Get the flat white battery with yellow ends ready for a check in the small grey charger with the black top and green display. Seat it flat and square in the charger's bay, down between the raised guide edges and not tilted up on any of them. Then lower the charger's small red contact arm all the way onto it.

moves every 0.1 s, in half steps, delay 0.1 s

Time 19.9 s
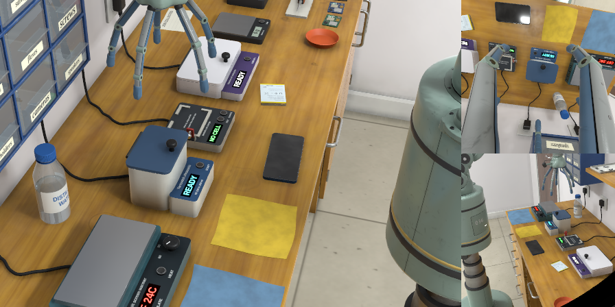C539 R475675530500600500414500449183t500400692i595469692m559581692r441581692l405469692e521576517

hold
R506504506t500506500i494502500m497495500r503495500l506502500
R512508515t500512500i489504500m493491500r507491500l511504500
R524514532t500511500i489503500m493491500r507491500l511503500
R539522550t500508500i490503500m494491500r506491500l510503500
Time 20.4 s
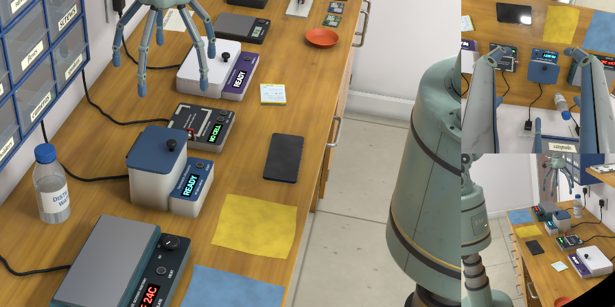C539 R476676532500600500414500449169t500410692i586472692m553573692r447573692l414472692e522576518

R550528569500498500500t500505500i490503500m494491500r506491500l510503500
R559532581t500505500i490503500m494491500r506491500l510503500
R563536586500498500500t500506500i490503500m494491500r506491500l510503500
R563536586500498500500t500508500i490503500m494491500r506491500l510503500
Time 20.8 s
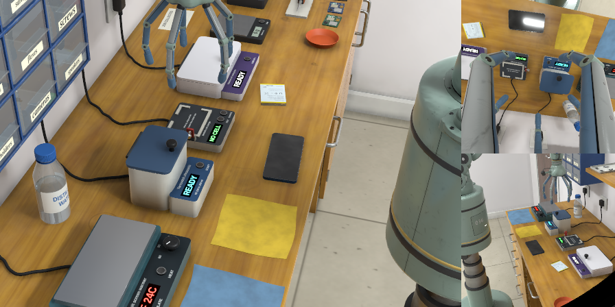C539 R487683547500600500414499448145t500418692i573476692m545562692r455562692l427476692e527576528

R567538584502496499500t500508500i490503500m493491500r507491500l511503500
R565538587t500509500i490503500m494491500r506491500l510503500
R565538587502498499500t500509500i496501500m497497500r503497500l504501500
R565538585500496500500t500509500i496501500m498497500r502497500l504501500
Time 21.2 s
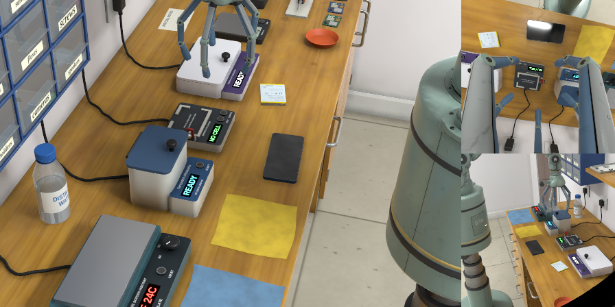C539 R502691565500600500415499447119t500429692i560480692m537551692r463551692l440480692e536579542

R565538585t500505500i499500500m500499500r500499500l501500500
R565536585502498499500i491503500m494492500r506492500l509503500
R565538585502498499500i499500500m499499500r501499500l501500500
R564544583502496499500t500502500i498501500m499499500r501499500l502501500
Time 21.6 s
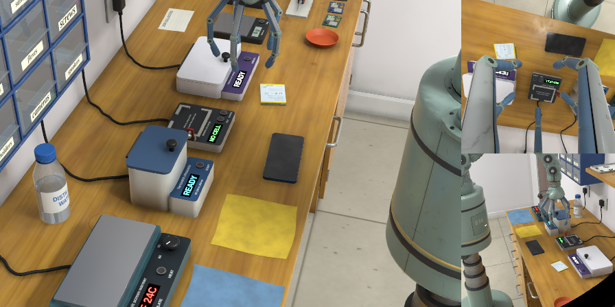C539 R515699584499600499417499445107t500436692i555482692m534546692r466546692l445482692e544585557

R563552579t500504500i503499500m503503500r497503500l497499500
R558556579502498499500
R552564575
R549576565502498499500
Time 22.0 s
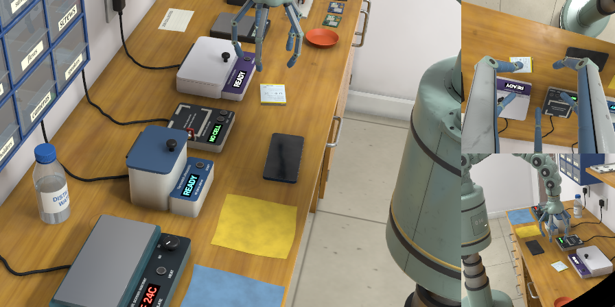C539 R529711601500600499418499443108t500439692i557481692m535549692r465549692l443482692e552595569

R539574556504498501500
R532572542
R522560530
R514546521
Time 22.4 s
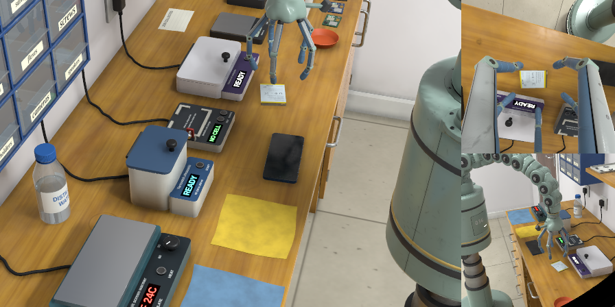C539 R537726612500600499419500442109t500440692i557481692m535549692r465549692l443481692e555611578

R508530510
R501516504
hold
hold
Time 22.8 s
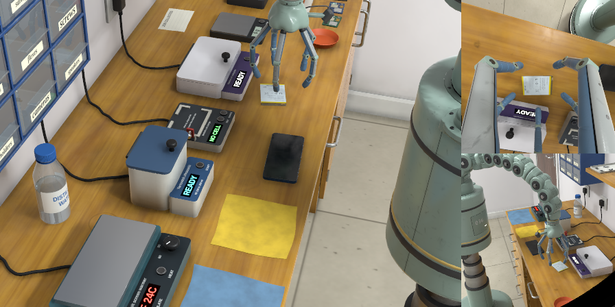C539 R539732614500600500418500442109t500440692i557481692m535549692r465549692l443481692e555617580

hold
hold
R496508501
R492518501t500506499i493502499m495494499r505494499l507502499
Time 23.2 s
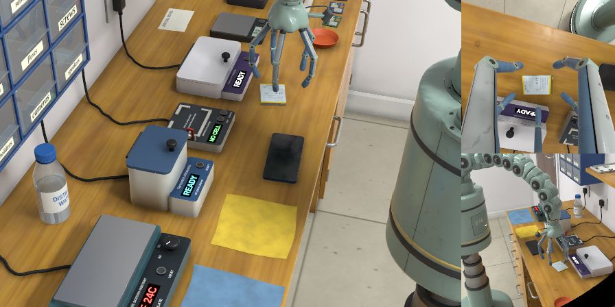C539 R538732614500600500418500442109t500440692i557481692m535549692r465549692l443481692e555617580

R488534502500498500500t500502500i499500500m499499500r501499500l501500500
R484544504t500506500i492503500m495493500r505493500l508503500
R488548502t500498500i502499500m502502500r498502500l497499500
R491544499
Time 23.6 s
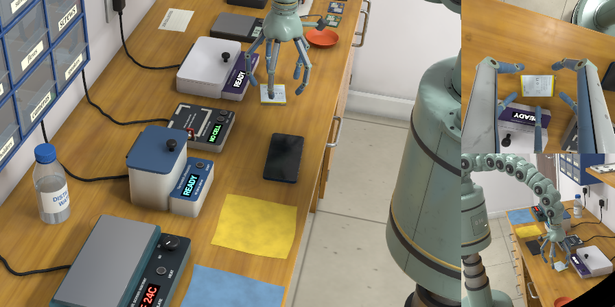C539 R536739615500600500419500441097t500445692i552483692m532544692r468544692l449483692e553624580

R496530499
R499520498
hold
Re497510492
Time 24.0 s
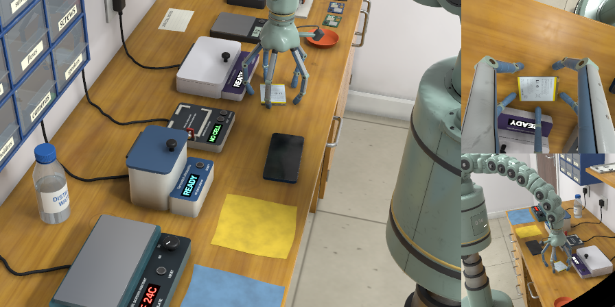C539 R535745615500600500419500441104t500442691i555482691m534547691r466547691l444482691e551631580

hold
Ri502499500
Rt500503500i497501500m498498500r502498500l503501500
R500504500t500505500i495502500m497496500r503496500l505502500
Rt500505500
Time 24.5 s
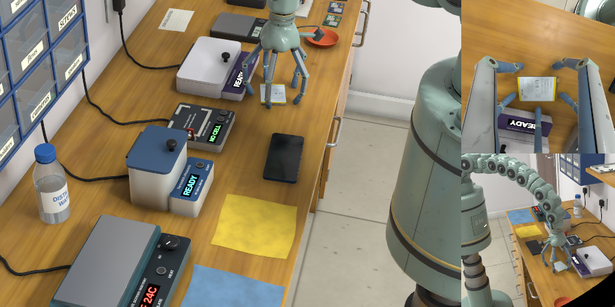C539 R535745615500600500419500441104t500442691i555482691m534547691r466547691l444482691e551631580

Rt500505500i495502500m497496500r503496500l505502500
Rt500505500i495502500m497496500r503496500l505502500
Rt500505500r503496500
Rt500505500i495502500m497496500r503496500l505502500
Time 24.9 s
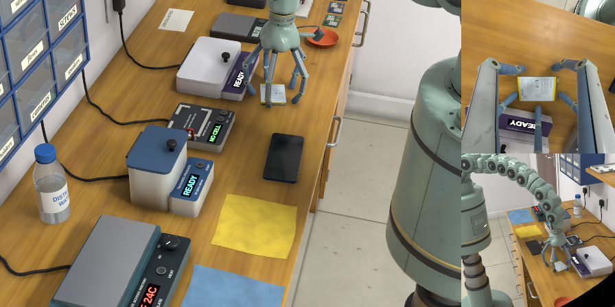C539 R535745615500600500419500441093t500449691i551483691m532544691r469543691l449483691e551631580

Rt500505500m497496500r503496500
Rt500505500i496501500r503496500l505502500
Rt500504500i496501500m500500501r503496500l500500501
Rt500505500i496501501r503496501
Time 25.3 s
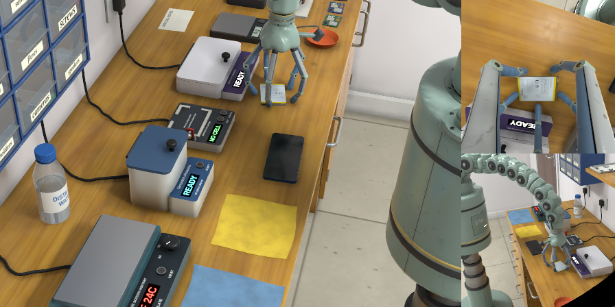C539 R535745615500600500419500442084t500455691i547485691m531542691r472539691l451484691e551631580

Rt500505500i496501500r503496500
Rt500505500i496501500r503496500
Rt500505500i496501500r503496500
Rt500505500i496501500r503496500
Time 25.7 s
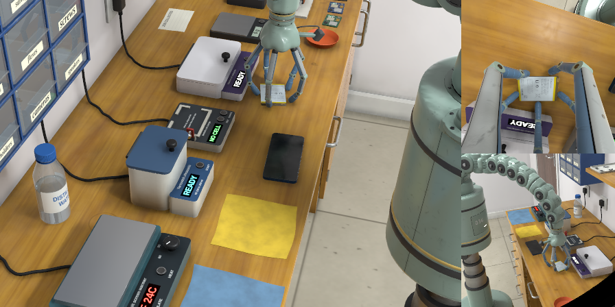C539 R535745615500600500419500442076t500461691i542486691m531542691r475534691l451484691e552631580

Rt500499500i496501500r503496500
Rt500499500i496501500r500501500
Ri496501500
Ri496501500
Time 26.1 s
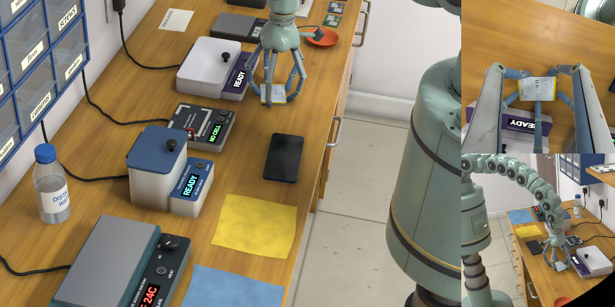C539 R535745615499600500419500442075t500462692i537488691m531542691r477532692l451484692e552631580

Ri496501500
Rt500501500i500500501m500499500r500499500l501500500
Rt500508498i491503498m494491499r506492498l510503499
Ri490503498m493490499r507491498l511504499
Ri490503498l512504499
R500504500m493491499r506492498
R500502500
Rl510503499
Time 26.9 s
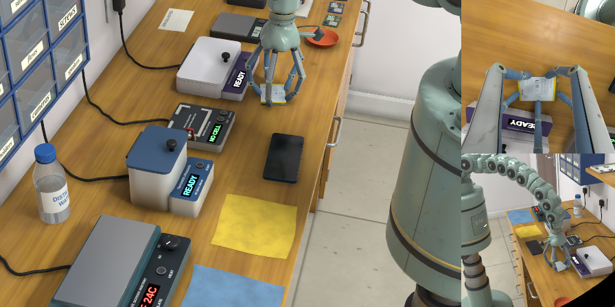C539 R535745615500600500419500442069t500466690i532489691m529540691r478531691l453485691e551631580

R500504500t500503500i492503498m495492499r505493499l509503499
Rt500505499i490503497m493491498r506492498l510503498
R500502500t500506499i489504497m492489498r507490498l512504498
R500498500t500507498i487504497m491488498r508489497l514505498
R500492500t500508498i485505496m490487498r509488497l516505498
R498486501t500509498i484505496m489485497r510486496l517506497
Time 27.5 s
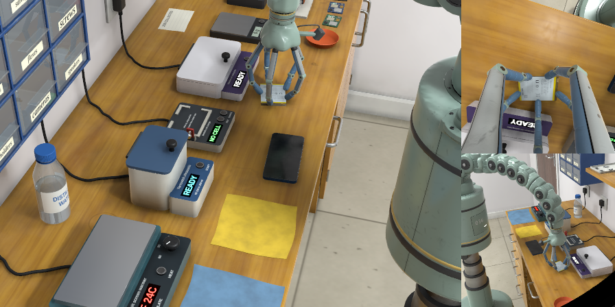C539 R535744614500600500419500441065t500469690i532490691m528538691r479529691l455485691e552630580

R498478501t500510497i483506495m488484496r511484495l519506496
R500474500t500511497i481506494m487482496r512483494l521507496
R502474499t500513496i479507493m486481495r513482493l522507495
R500478500
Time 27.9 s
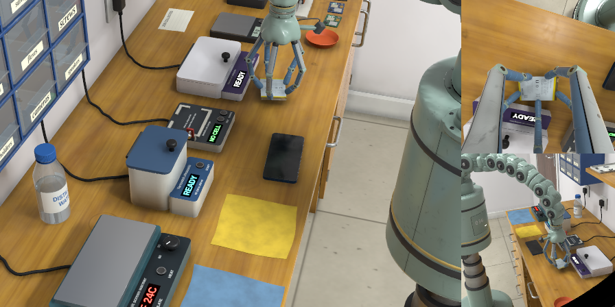C539 R535739615500600500419500441064t500469690i531490691m528538691r479529691l455485691e552626579

R500486500
hold
hold
R500500500
hold
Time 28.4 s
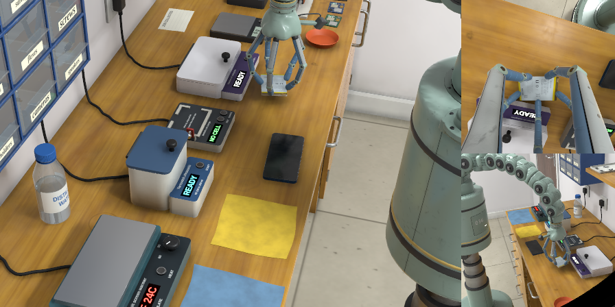C539 R535737615500600500419500441064t500469690i531490691m528538691r479529691l455485691e552623579

R496492495
R491484486
R480470473500502500500e486470478
R471460461500506500500
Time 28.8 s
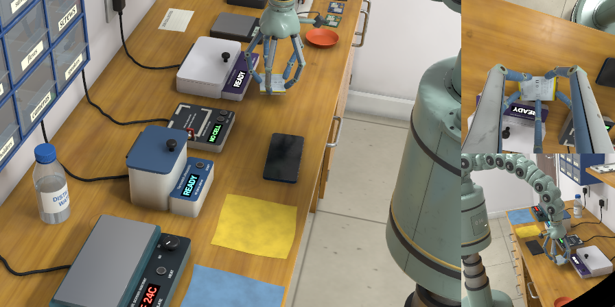C539 R533734613500600500419500442064t500469690i531490691m528538691r479529691l455485691e552621579

R456456444500508500500
R447460430499510498500
R437478421497512499500
R428490424497514499500
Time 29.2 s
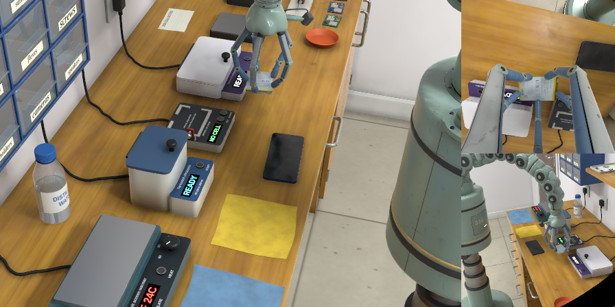C539 R523726600500600501415500447064t500470690i531490690m528538691r478530691l455485691e547611571

R420500431497514499500
R411502441498514501500
R405502449498512501500
R405502460501510502500
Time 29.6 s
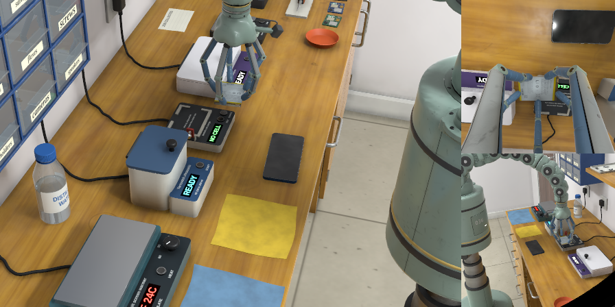C539 R506726585501600500410500456064t500470690i531490690m528538691r478530691l455485691e534611560

R411510464501508502500
R424520472501508502500
R448530479
R467536486
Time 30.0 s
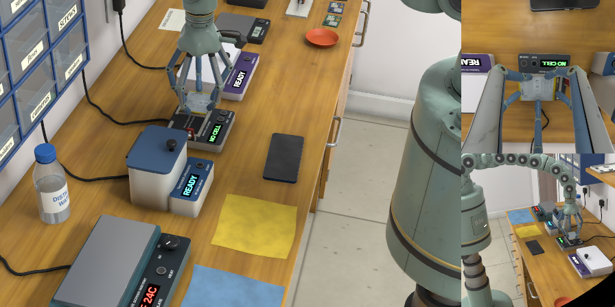C539 R488729579501600500408501462064t500470690i531490690m528538691r478530691l455485691e522620552

R487530494
R494518500
hold
R503502501
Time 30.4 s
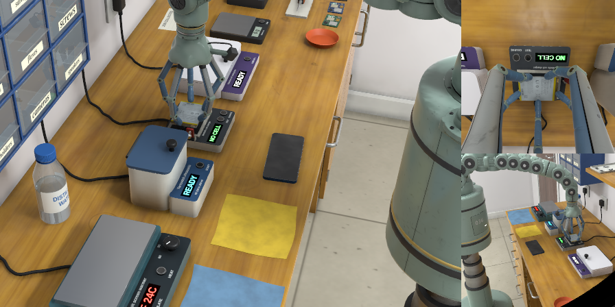C539 R485734577500600500408500462064t500470690i531490690m528538691r478530691l455485691e520628550

hold
hold
hold
R501508497500502500500
R502514495
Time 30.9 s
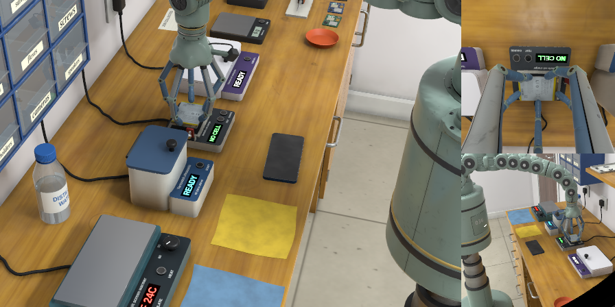C539 R485734577500600500408500462064t500470690i531490690m528538691r478530691l455485691e520628550

R502514495500502500500
R502508499
R500506500
R498506501
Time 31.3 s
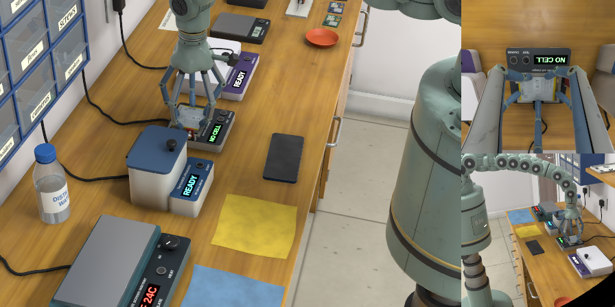C539 R486737577500600500407500463064t500470690i531490690m528538691r478530691l455485691e520629550

R500506500
R500506500
hold
R500502500
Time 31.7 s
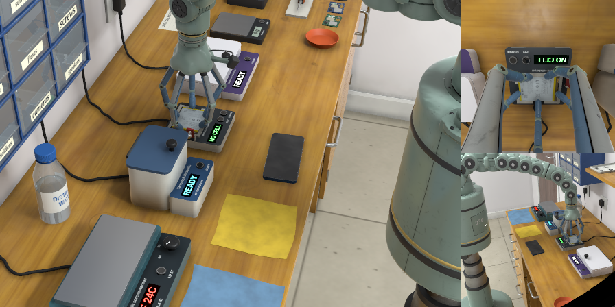C539 R486738577500600500407500463064t500470690i531490690m528538691r478530691l455485691e520631550

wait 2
Rt500508497i484505495m488483496r511484495l519506496
R500500500t500493500i501500499m496494499r501498499l507502499
Rt500476501i520493501m505506500r490514500l492497500
R500498500t500469502i527491501m508511500r486519500l487496500
R500494500t500479501i524492501m509513500r487518500l485495500
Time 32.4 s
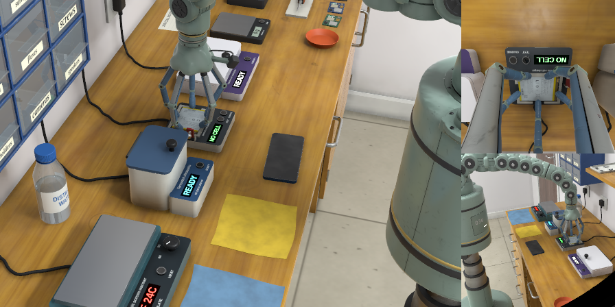C539 R486738577500600500407500463072t500460690i535489690m528539691r477532691l455485691e520630550

R499492498i511497500m506508500r494508500l492498500
R495490493i503499500m501502500l498499500
R493490486m499499500l501500500
R494492470
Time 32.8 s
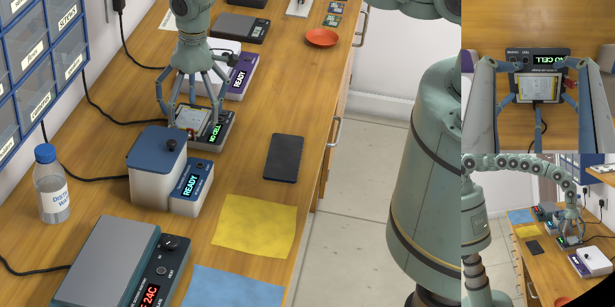C539 R485737576500600500407500463111t500440691i558481691m537551691r464549691l441481691e520629549

R500496458
R512500455
R525502463
R529500475
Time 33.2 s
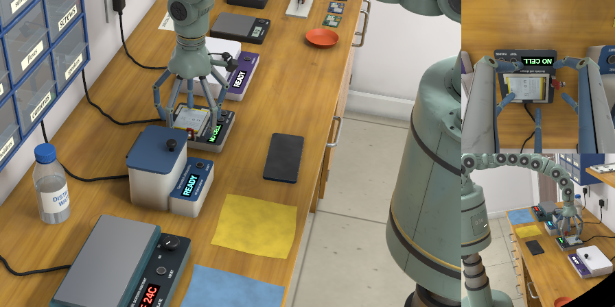C539 R486736568500600500407500463110t500439691i558481691m536549691r464549691l442481691e519623545

R526502484
R517502494
hold
hold
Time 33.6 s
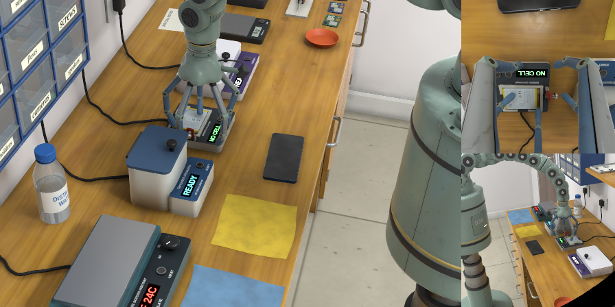C539 R491736565500600500407500463110t500439691i558481691m536549691r464549691l442481691e521619545

hold
hold
hold
R502494512
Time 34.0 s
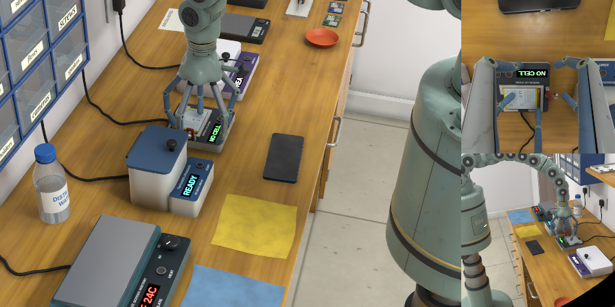C539 R491736565500600500407500463110t500439691i558481691m536549691r464549691l442481691e521619545

R504486524e506498506
R506482528
R508482523
R507484525
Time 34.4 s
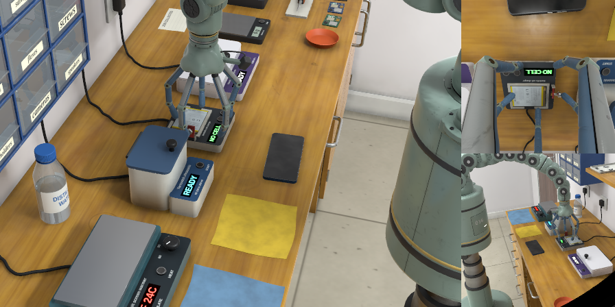C539 R492733569500600500407500463110t500439691i558481691m536550691r464549691l442481691e522619546

R505490526
R505496526
R506502528
R506506521
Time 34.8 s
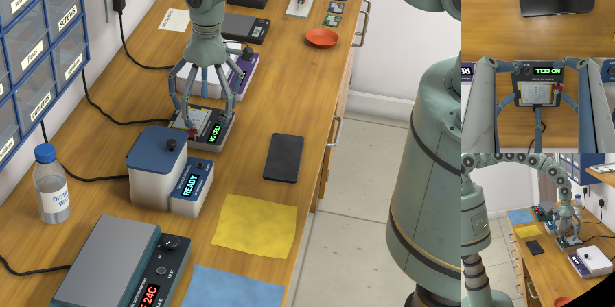C539 R493731575500600500407500463110t500439691i558481691m536549691r464549691l442481691e524618549

R504510511
R504508505
hold
Rm499499501
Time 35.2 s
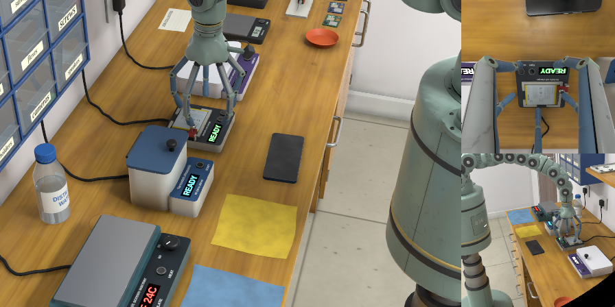C539 R494732577500600500407499463110t500439691i558481691m537550691r464549691l442481691e524620551

hold
R500502500t500497500i502499500m500501501r499502500l497499500
R502490499t500491500i508498500m504506501r495507500l492497500
R502474499t500486500i513496500m509512500r492511500l487496500
R507446495t500484500i515495500m510514500r490513500l485495500
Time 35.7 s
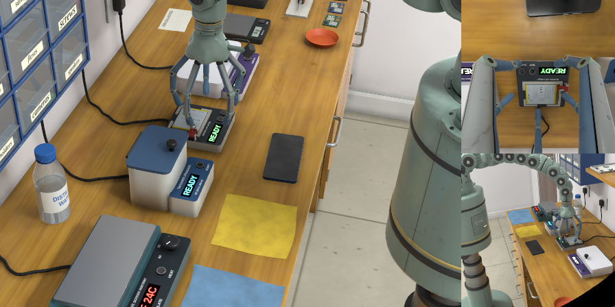C539 R494731577500600500407500463122t500433691i563479692m539554692r461554691l436479691e524619551

R513424489t500483500i516495500m510513499r490513500l484495500
R522408484t500484500i516495500m509512500r490513500l484495500
R532410478t500486500i516495500m509513500r490513500l484495500
R535422479t500490501i513496500m508511500r492511500l487496500
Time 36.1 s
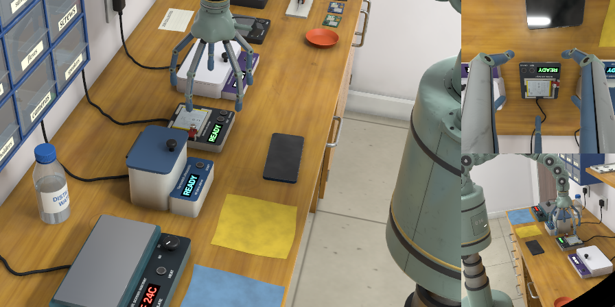C539 R497715575499600501407499463167t500410692i585472692m553572692r448572691l415472692e529604550

R533440480t500492500
R524460483
R514476491
hold
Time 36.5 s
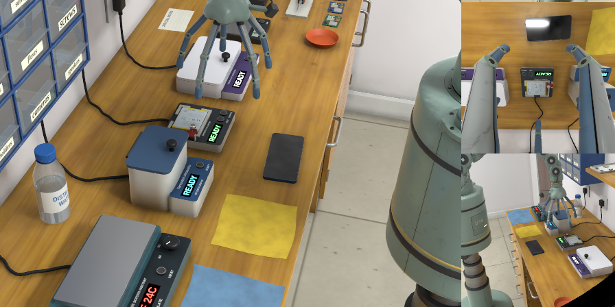C539 R503703570499600501407499463183t500400692i595469692m559581691r441581691l405469691e536589549

R502498499
hold
hold
hold
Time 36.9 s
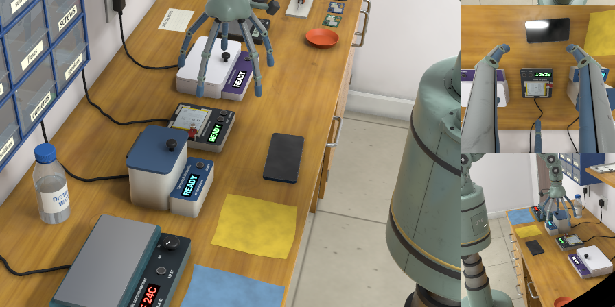C539 R504702570500600500407500463183t500400692i595469692m559581692r441581691l405469692e536588549

hold
hold
hold
hold
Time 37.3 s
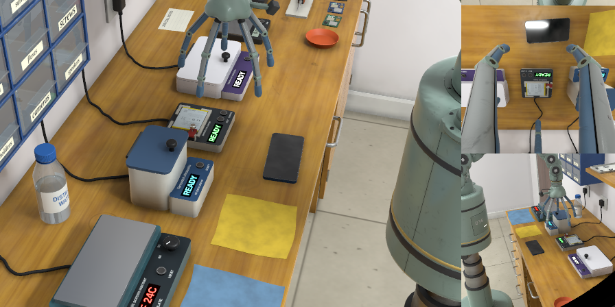C539 R504702570500600500407500463183t500400692i595469692m559581692r441581691l405469692e536588549

hold
hold
hold
hold
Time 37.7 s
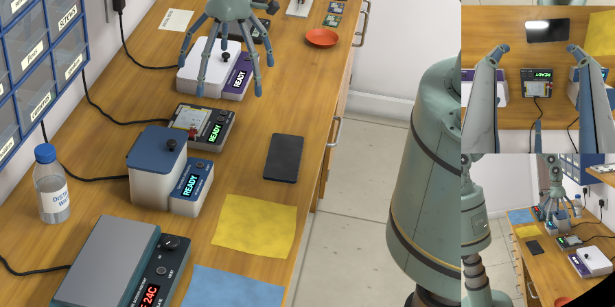C539 R504703570500600500407500463183t500400692i595469692m559581692r441581691l405469692e536588549

done
